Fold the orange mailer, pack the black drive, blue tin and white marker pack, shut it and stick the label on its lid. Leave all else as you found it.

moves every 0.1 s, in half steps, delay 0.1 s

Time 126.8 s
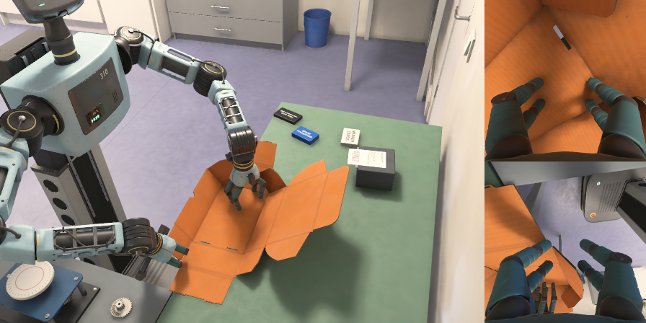C542 R432739423515589543411493545040t519473631i519529631m481528631r481472631e354664383 L482742478500600500583500555063t519540631i519461631m481460631r481540631e458678549

R591458498e574502508 Li500496500
R591462530
R580476565 Lt499499500
R565492589t500499501 Li500495500r500499500
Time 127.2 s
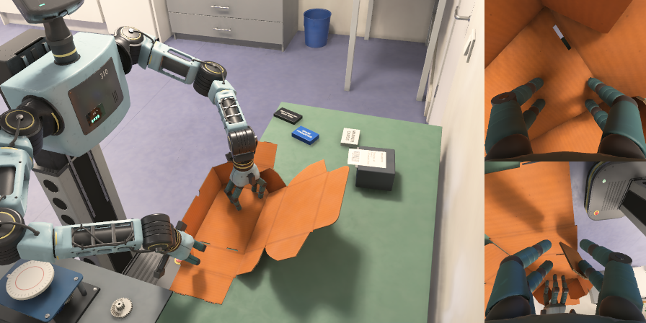C542 R445733423514589544410493543040t519473631i519529631m481529631r481472631e364665384 L483742478500600500583500555063t519540631i519461631m481460631r481540631e458678549

R543500573500502500500
R519500532500506502500
R503494472502512504500
R501488420503516508500 Lm500501500
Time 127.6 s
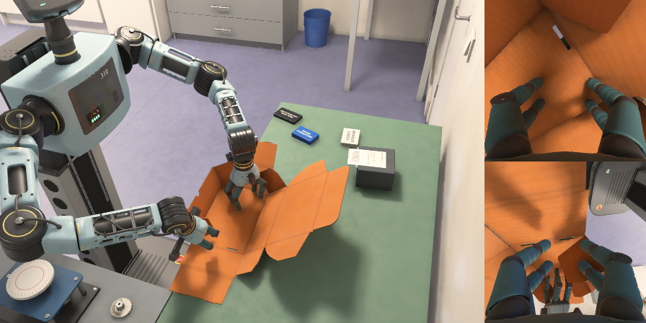C542 R451732433514589543411493545041t519472632i519529631m481528631r481472631e373667386 L483742478500600500583500555064t518539631i519460631m481459631r481539631e458678549

R528488388503518508500 Lt500500499
R571488377503516508500 Lr500501500
R601496378501512506500e591500534
R611506383500510504500 Lt500501500
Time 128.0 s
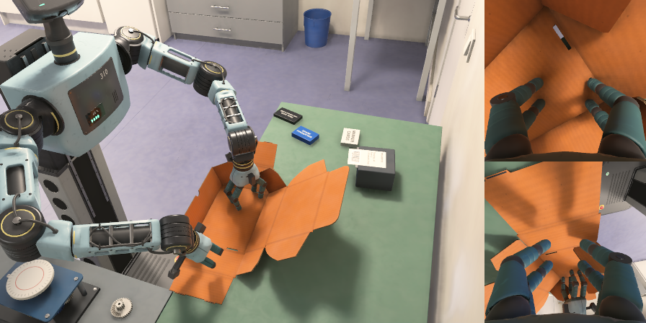C542 R455731418514589544415488551041t519472632i519529631m481528631r481472631e373666386 L482743478500600500583500555063t518539631i519461631m481460631r481540631e458678550

R594516409
R569526441498504500500 Lt500501501
R547532471
R536536484
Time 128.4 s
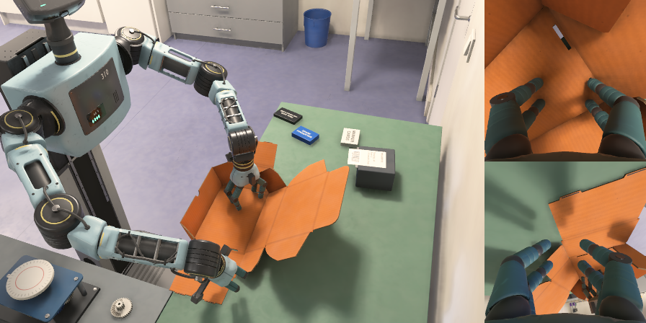C542 R471733402514589544417486554041t519472632i519529631m481528631r481472631e390668394 L483743478500600500583500555063t518540631i519460631m481460631r481540631e458678550

R533536489 Li500494501r500500501
R539530490496500498500
R534530498496502498500e564524575
R529526527498502500500e544530561
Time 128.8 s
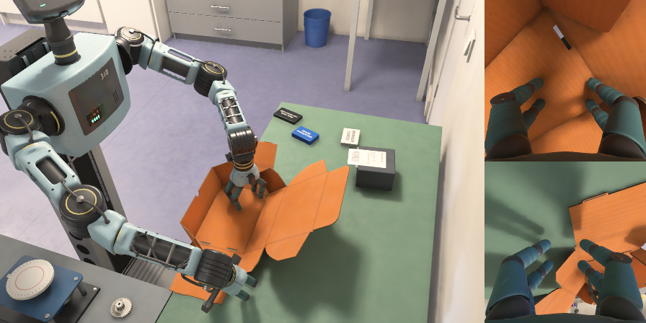C542 R477738399515589544417487555041t519472632i519529631m481528631r481472631e399670402 L482742478500600500583500555063t518540631i519461631m481460631r481540631e458678549

R518522556500500502500e505536525
R497500562498494500500e460534476
R474472556496488496500 Lt501502501
R450454553497480492500
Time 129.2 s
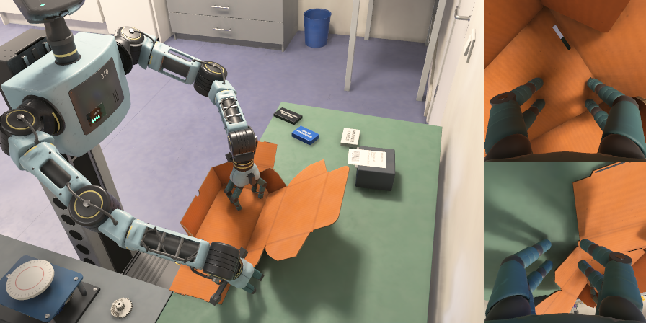C542 R479740406514589543417487554041t519472632i519529631m481528631r481472631e402674408 L483742478500600500584500555063t518539631i519460631m481460631r481540631e458678549

R439446560497476488500 L498522504
R449456579499480492500
R471472600 Li500493501
R500492617 Lt500502500r500499500
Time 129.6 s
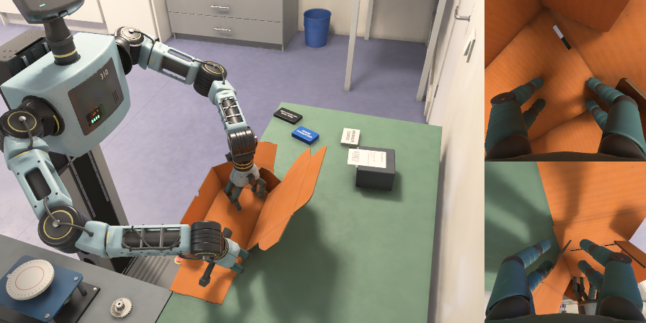C542 R472733414515589542412493546041t519472632i519529631m481528631r481471632e388677397 L482742478500600501584500555063t519540632i519461631m481460631r481541631e458678549

R522508619502496500500r500502499
R525512589 Lm500500501
R515506546 Li500492500
R494494479
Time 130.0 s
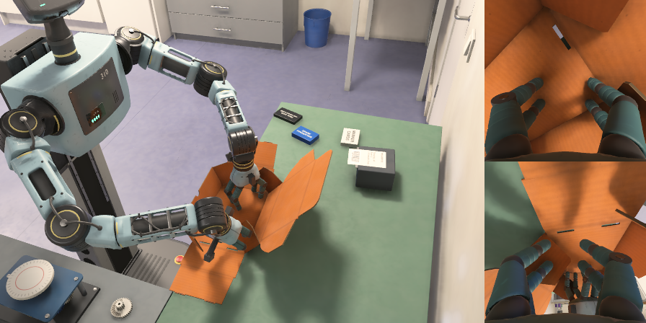C542 R473732431514589543410493544041t519472632i519529631m481528631r481472631e390680400 L483742478500600500584500555063t519539631i519460631m481460631r481540631e458678549

R478480427500502502500 Lt500503500
R473462417495514508500e472470465
R475448433490530517500 Li500496500
R482432464483546528500r500499501
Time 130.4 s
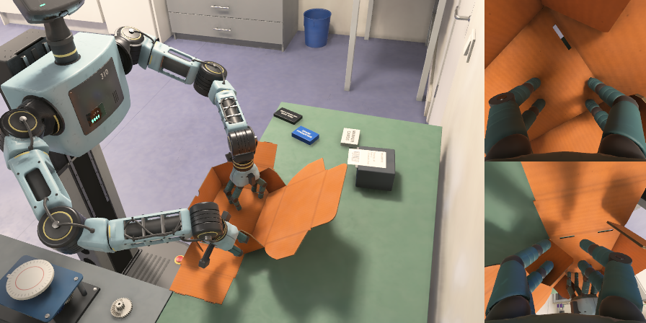C542 R471729423514590542412492547041t519472632i519529631m481528631r481473630e387678397 L482742478500600500584500555067t519540631i519457631m481460631r481541631e458678549

R486424482478560536500 Li500498500
R494432497473568541500 Li500499500
R502448502471576545500
R517468510471580547500 Li500500501r500498500
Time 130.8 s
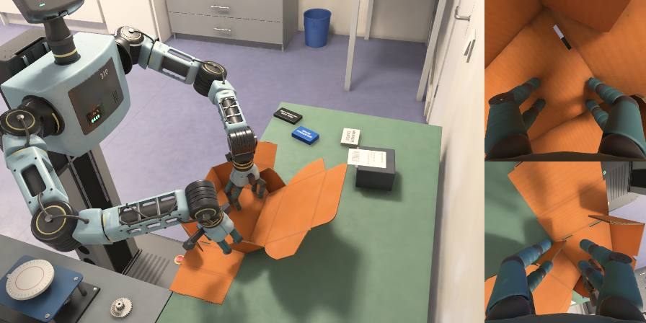C542 R468718420508596528434484573041t519472632i519529631m481528631r481472631e388672395 L482742478500600500584500555067t519540631i519457631m481460631r481541631e458678550

R533480514469584549500 Li500501500
R552488520468584551500
R560492522469580549500 Li500502500
R548494519476560536500
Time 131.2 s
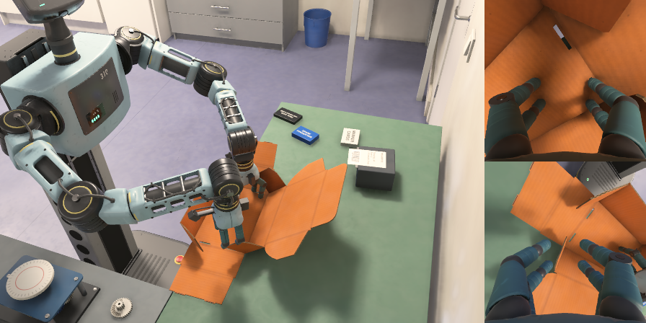C542 R473715421490599513477485596041t519472632i519529631m481528631r481472631e401667403 L482742478500600500584500555067t519540631i519457631m481461631r481541631e458678550

Li500503500
R510498505491514507500 Li500504500m500499500r500497500
hold
Li500505500
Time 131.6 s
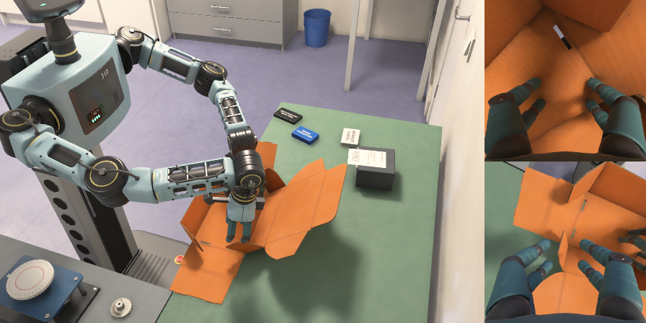C542 R477714423480598508498492600041t519472632i519529631m481528631r481472631e412662416 L482743478500600500584500555067t519540631i519457631m481461631r481541631e458678549

Li500505500m500499501
R502506502t500506500i500494500m500495500r500506500 L500518504500500500500i500506500
R502526502 L499506506m500498501
R502550500500498500500t500506500i500494500m500495500r500506500 L498492502i500507500
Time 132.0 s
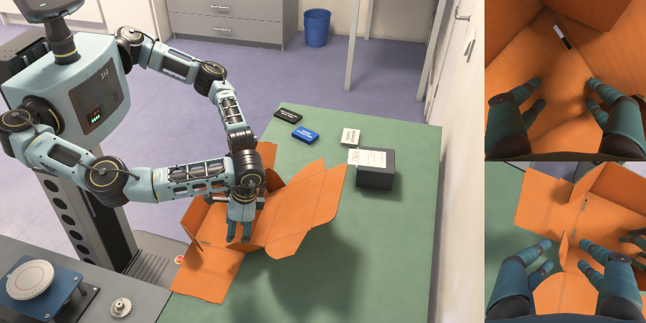C542 R477715423480598507498492600036t519474632i519527631m481526631r481474631e412662417 L482743478500600500584500555066t519540631i519458631m481461631r481541631e458678549

R502566500t500506500i500494500m500495500r500506500 L491488489500494500500r500497500
R500568502500496498500t500506500i500494500m500495500r500506500 L485486474500490500500i500501500r500499500
R496560502t500506500i500494500m500495500r500506500 L478490463500488500500t500499500i500498500m500501500r500501500
R494548501500496498500t500506500i500494500m500495500r500506500 L476498461500488500500i500497500r500502500
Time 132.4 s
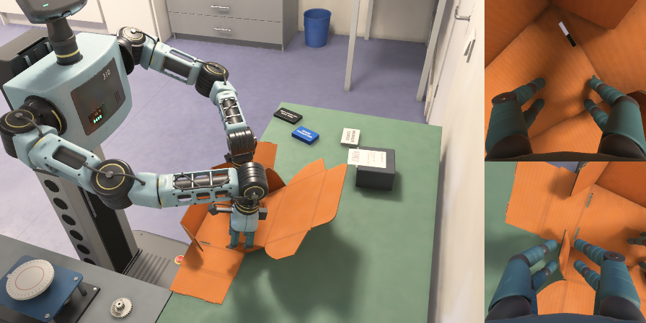C542 R478725423480598507497492600021t519482632i519520631m481520631r481481631e412665418 L482741475500600500582500557063t519542631i519463631m481459632r481538631e458678549

R494532499t500506500i500494500m500495500r500506500 L483516470500490500500t500498500i500497500
R496518502t500506500i500494500m500495500r500506500 L490528483
Rt500506500i500494500m500495500r500506500 L495528493
Rt500506500i500494500m500495500r500506500
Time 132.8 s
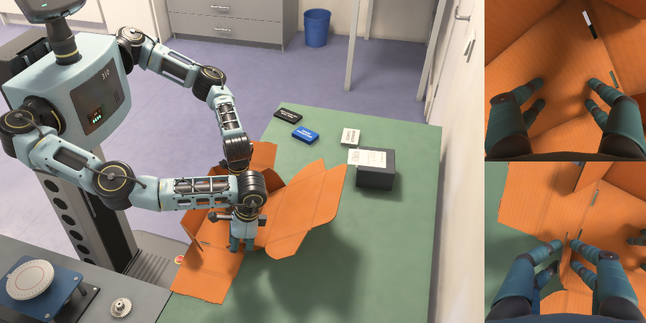C542 R478730422480598507496492600008t519489632i519513631m481515631r481488631e412668420 L479742471500600500579500561064t519541631i519461631m481460631r481540631e457679544

Rt500506500i500494500m500495500r500506500
Rt500504499i500494499m500495500r500501499 Lt500498500m500499500
R502502500t500501499i500499499m500495500
Rm500495500r500500499 Lt500497500
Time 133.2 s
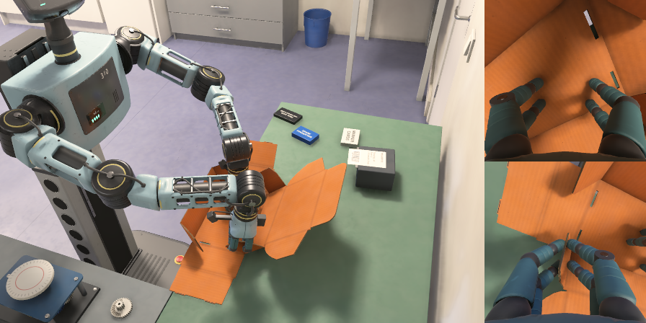C542 R477730423480598507496492600000t519493632i519510632m481509631r481491632e413668420 L479743471500600500579500561065t519542631i519461630m481461631r481540631e456679543

R497502506497510494500t500506497i500491496m500494497r500508497 Li500498501m500498501
R491502511491522487500t500517492i500476488m500481489r500523488
R480504522488540477500t500525486i500465477m500469478r500535477e444526422 Lt500497501r500500501
R472506533485552470500t500527483i500462472m500466474r500537472 Lt500496501r500500501
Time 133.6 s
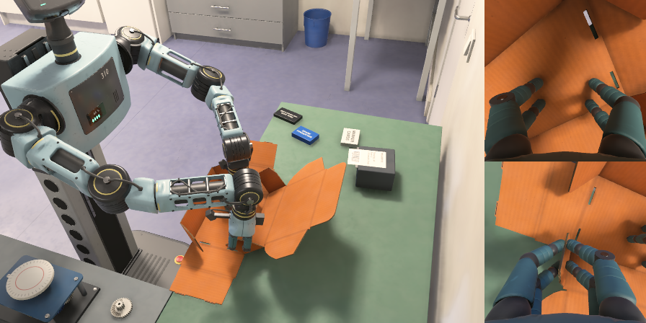C542 R477730424484599505502495600000t519494631i519508631m481506630r481492631e411669417 L479743471500600500579500561065t519541631i519460631m481460631r481540631e456679543

R468512541486562464500t500526483r500536473 Li500498501m500498501
R469518543488566461500
R471524541492566459500r500534474 Li500498501
R476530540496566459500
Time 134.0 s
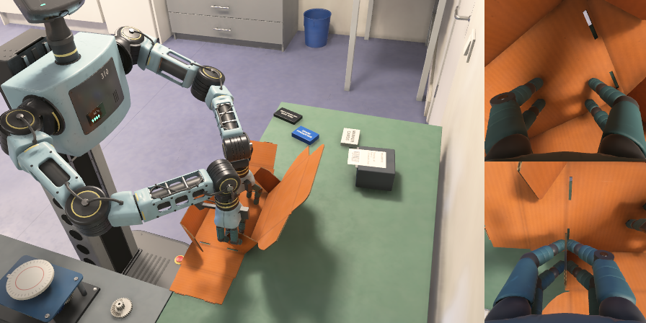C542 R474731430506600498533500594000t518495631i519507631m481507630r481495630e400674406 L479742471500600500579500561065t519541631i519460631m481460631r481540631e456679543

R480534538500566460500m500465473r500532476 Lt500496500
R484538535504564460500 Li500498501
R487538525507546473500r500530479 L498514502500496500500
R490538515506528485500 L496502502500492500500
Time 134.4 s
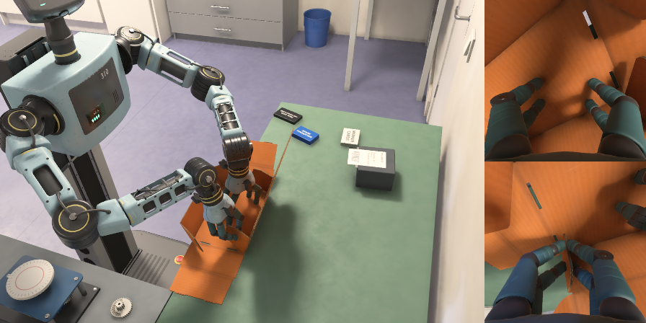C542 R472734435526596491560492580000t518495630i519508631m481508630r481496628e392679401 L479742471500600500579500561065t519541631i519460631m481460631r481540631e456679543

R493534507i500462470r500528481 L493462505500486500500t500496500
R494532503r500530478 L491418511500480500500m500498500r500501500
R496528502505502507500 L492384521500472498500t500501500i500499500m500500499
L490380535502464500500t500503500i500501499
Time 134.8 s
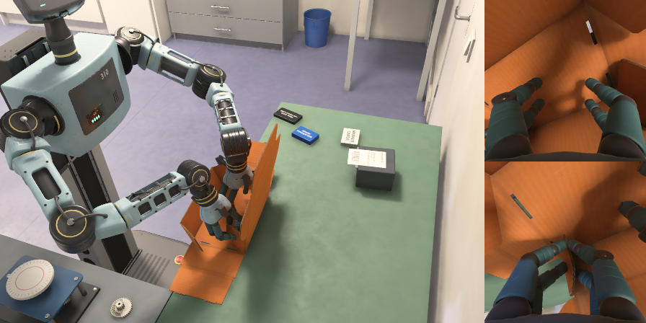C542 R471736436534593488568485572000t518496630i519508632m481509630r481498627e389682401 L478738471500600500575500566062t519537631i519459632m481459632r481540631e457678545

L489394561502452500500m500501500
L491410586502444502500m500501500r500499500
L498440594500446502500
L505470589502454502500
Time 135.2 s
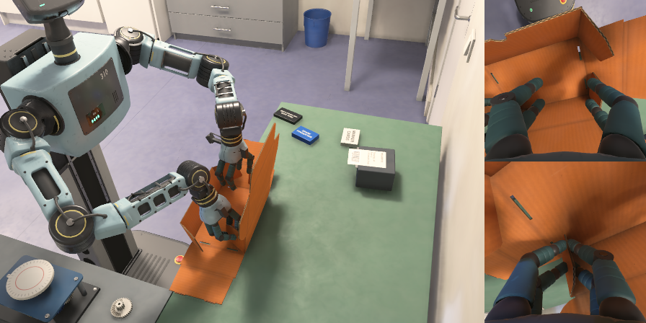C542 R471736436534593488568484571000t518496630i519508632m481510631r481499626e389682401 L476719481501600499555500584064t519540631i519460631m481460631r481540631e460674553

L512500576502462502500
R498524500 L512516562502468502500
L509518543502478500500
hold
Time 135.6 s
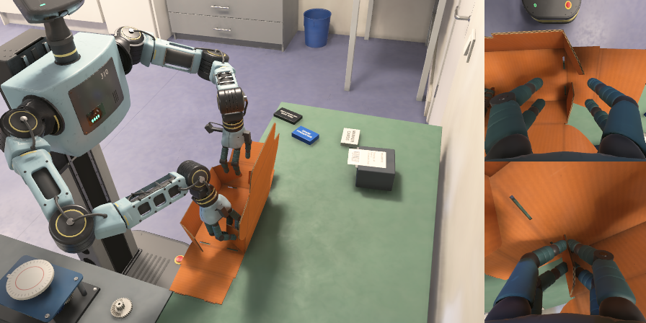C542 R471736436534593488568484571000t518496630i519508632m481510631r481498626e389682401 L477718492501600499538500593064t519540631i519460631m481460631r481540631e460675565

hold
hold
hold
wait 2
L502502500
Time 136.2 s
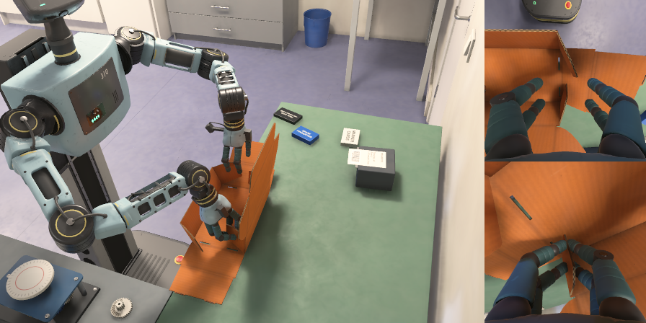C542 R471736436534593488568484571000t518496630i519508632m481510631r481499626e389682401 L478719495501600500533500595064t519540631i519460631m481460631r481540631e460675568

L504504500
hold
hold
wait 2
Rt501520487i500466476m500467479r500524485 L498524500500494502500t500495500i500505500m500505500r500495500
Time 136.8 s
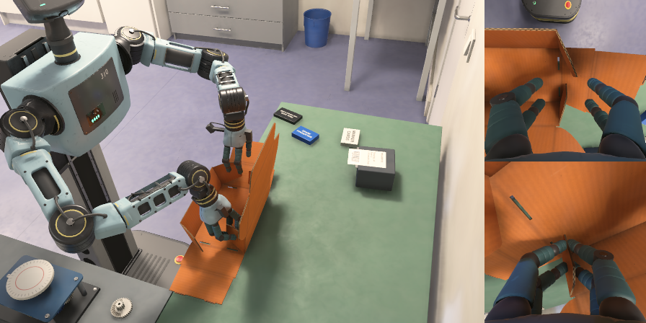C542 R471736436534593488568484571000t518496630i519508632m481510631r481499626e389682401 L478719495501600500533500595064t519540631i519460631m481460631r481540631e460675568

Rt501518490i500470481m500471483r500520489 L496548502500488502500
Rt501515492i500473484m500474486r500517492 L496564502500484500500t500495500i500505500m500505500
Rt500514493i500475486m500476488r500515494 L500564502500480500500t500495500i500505500m500505500r500495500
Rt500513493i500477487m500478489r500514495 L502556498500476500500t500495500i500505500m500505500r500495500
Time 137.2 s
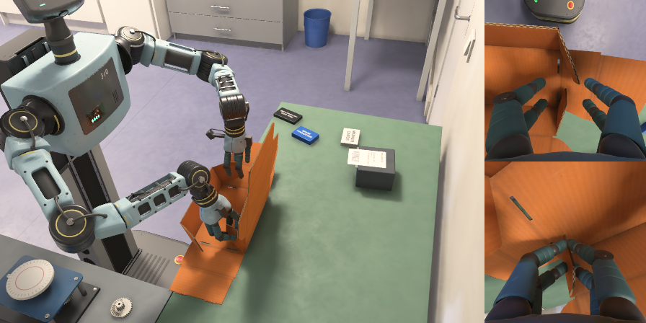C542 R471736436534593488568484571000t518496630i519509632m481510631r481498626e389682401 L478726495500600500527500596054t519535631i519464631m481464631r481536631e459677568

Rt500512494i500478488m500479490r500513496 L507546495500470500500t500495500i500505500m500505500r500495500
Rt501511494m500480491r500512496 L505530487500464500500t500495500i500505500m500505500r500495500
Ri500479489m500481491r500512496 L506518479498460500500t500495500i500505500m500505500r500494500
Rt501511495r500512496 L509508477498464500500t500495500i500505500m500505500r500494500
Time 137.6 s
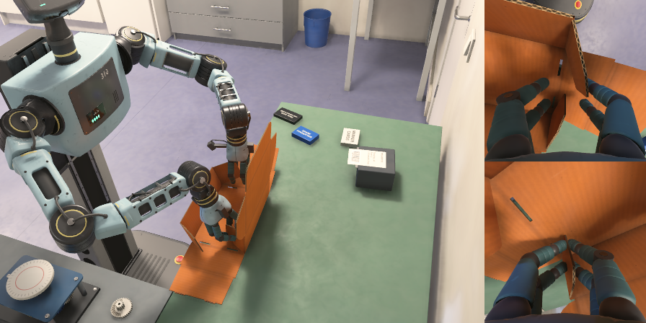C542 R471737437533594489568485571000t518496630i519509632m481510631r481497627e389682401 L478733495500600501513499599044t519529631i519469631m481469631r481531631e457681567

Rt500510495i500480489m500482492r500511496 L514504481500470498500t500495500i500505500m500505500r500494500
L520502486t500495500i500505500m500505500r500494500
L523500490t500495500i500505500m500505500r500494500
Ri500480490 L517500494500504500500t500495500i500505500m500505500r500494500
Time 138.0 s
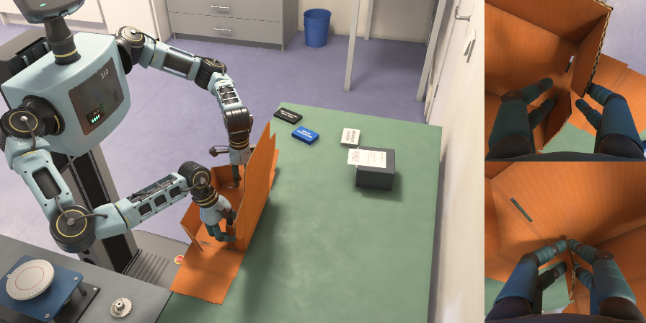C542 R471737437533594489568485571000t518496630i519510632m481510631r481497627e389682401 L481734491500600501495499600032t519523631i519475631m481475631r481524631e457682564

L511500495500514500500t500494500i500505500m500505500r500494500
Rm500483492 L502500498500520502500t500494500i500505500m500505500r500494500
L498500500500522502500t500494500i500505500m500505500r500494500
L496500500500522502500t500494500i500505500m500505500r500497500
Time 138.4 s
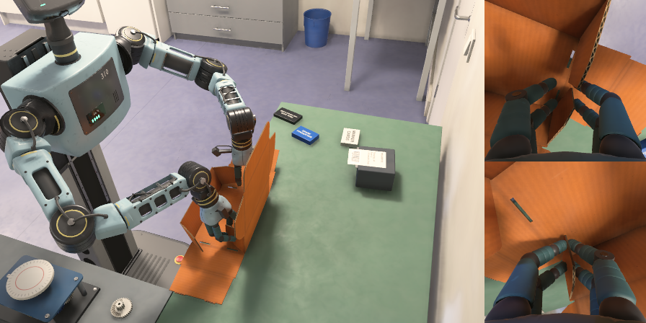C542 R471737437532594489568485571000t518496630i519510632m481510631r481497627e389682401 L482733491500600500502500600020t519517631i519481631m481481631r481517632e457681562

L494502499500524500500t500494500i500505500m500505500r500500499
L492502499500524500500t500494500i500505500m500505500
R500512500 L492502499500524500500t500494500i500505500m500505500e504492504
R500506500 L492500499500522502500t500494500i500505500m500505500
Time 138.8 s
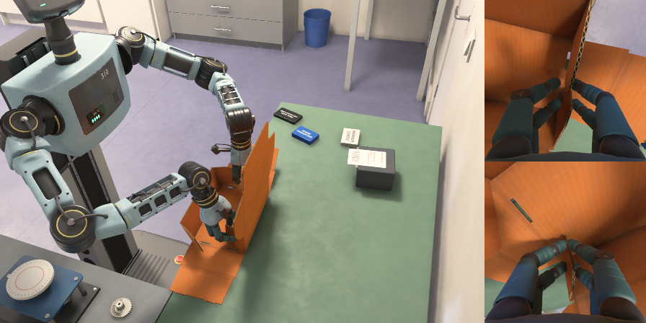C542 R471737437532594489568485571000t518496630i519510632m481510631r481497627e389682401 L481734491500600500513500599009t519511632i519486631m481485631r481516631e458681563

R500500498 L494500499500522502500t500495499i500505500m500505500
R500498498 L494500499500522502500i500505500m500505500
R500498500 L494500497500522502500t500499499i500501500m500505500
L494500495500516500500t500498499i500502499m500501499
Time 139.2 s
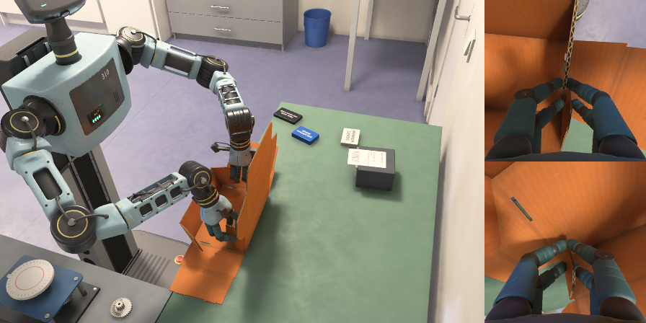C542 R471737436532594489568485572000t518496630i519510632m481510631r481497628e389682401 L480734490499600500527500596000t519506631i519490632m481492631r481517631e458680563

L493500491t500494497i500508496m500506497r500494498
L493500489t500490495i500514493m500511494r500487495
L493500487t500488495i500517492m500514493r500484494
L497506488t500489495m500510494r500488495
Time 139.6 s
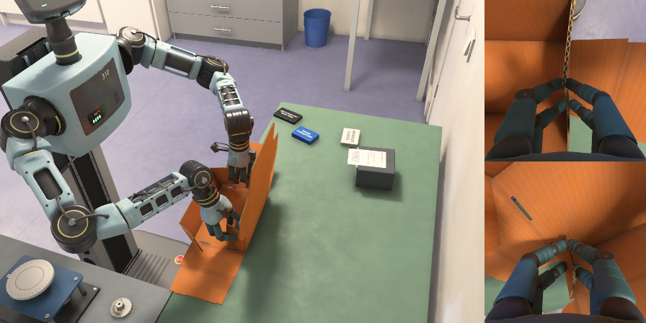C542 R471736436531594490568485572000t518496630i519510632m481510631r481497628e389682401 L480734489499600501532500595000t519505631i519491631m481497629r481512629e458680562

R498508502 L499512488m500509495r500490496
R498514502 L503524488i500517492
R498518502 L507534489
R498518500 L509544489
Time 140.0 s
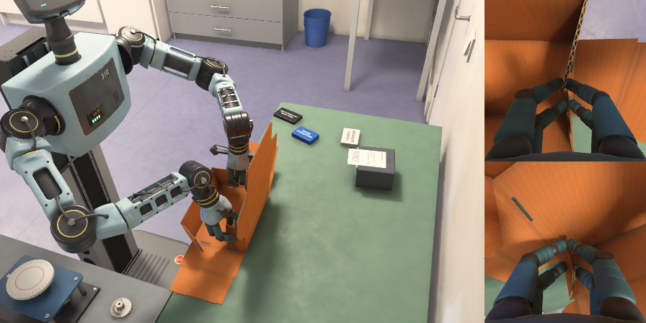C542 R471737436531594489568485572000t518496630i519510632m481510631r481497628e389682401 L479735487499600500532500595000t518505631i519491631m481497628r481512629e458680560

R500518500 L511550489
L509552493
L504548496
L500538500
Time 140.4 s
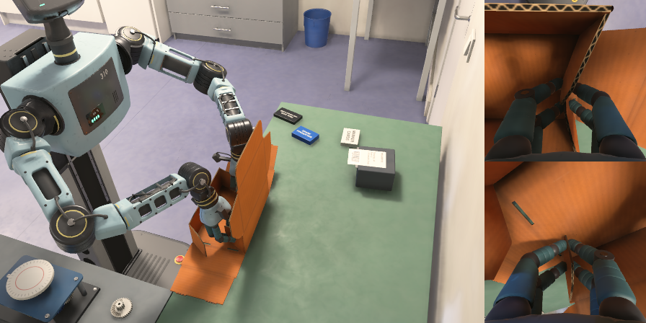C542 R470738437532594489568485572000t518496630i519510632m481510631r481497628e389683401 L481740485499600500532500595000t518504630i519490631m481497628r481512629e457682557

L500534500m500509496r500489496
hold
hold
L500530502
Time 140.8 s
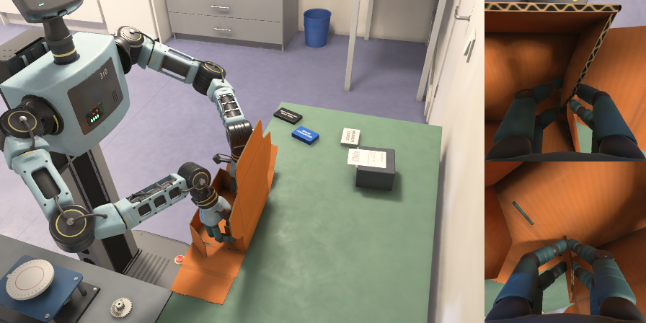C542 R470738437532594489568485572000t518496630i519510632m481510631r481497628e389683401 L481741485499600500532500595000t518505630i519491630m481498627r481513629e457682557

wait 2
R502508500 L500524502
R502506504 L499518506
R501506510502502504500 L501518510502502502500
R498506518 L500518518502504500500
R495506528502504504500 L501518528500506500500
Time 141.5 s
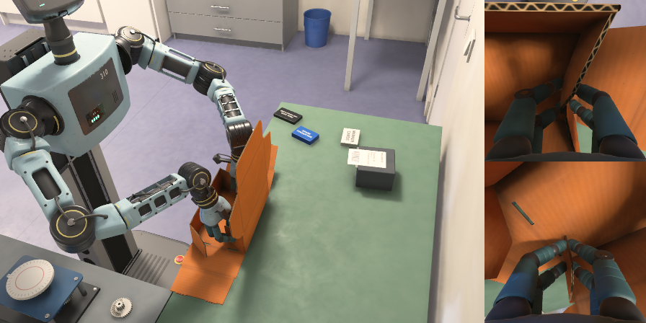C542 R470738437532594489569485571000t518496630i519510632m481510631r481497628e389683401 L481741485499600500532500595000t518505630i519491630m481498628r481513629e457682557

R490506539 L502518538500506500500
R490506541502504504500 L502518540
R492506537 L500520536502504500500
R495508526502502504500 L499524526
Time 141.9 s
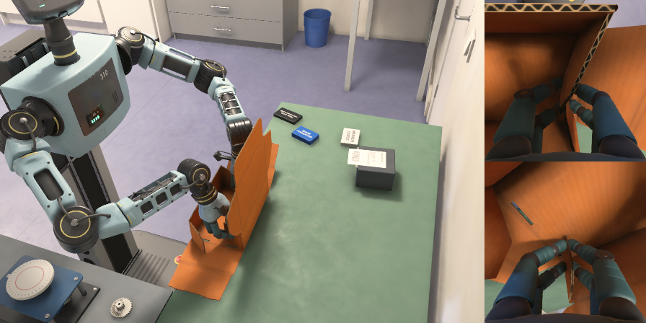C542 R469738440532594488570485569000t518496630i519510632m481510631r481496628e390684403 L481741488499600500535500594000t518504630i519491630m481498628r481512629e457682561

Ri500481490m500484493r500513494 L500528518
R499510512 L499530514
hold
hold
